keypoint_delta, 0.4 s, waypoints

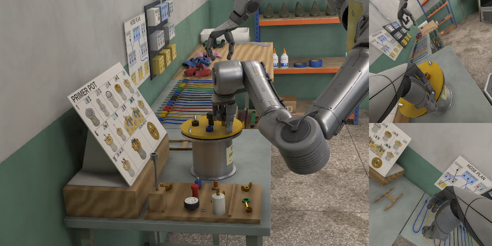R 122 384 1841, 0 100 0, -99 0 16, 44, tips 14 20 134, 26 81 135, 7 81 136, -11 44 71. L 103 517 1363, 0 100 0, 10 0 -100, 0, tips 18 -39 123, 19 -62 124, 7 -48 73, -11 -44 65. Base. Camera 687, -2 34 94, 100 6 0

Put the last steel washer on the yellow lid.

R500500499504500500495500502t500500500i500500500m500500500r500500500 L500500501501499492499499505t499505500i499495500m500500504r500500503 B500500500
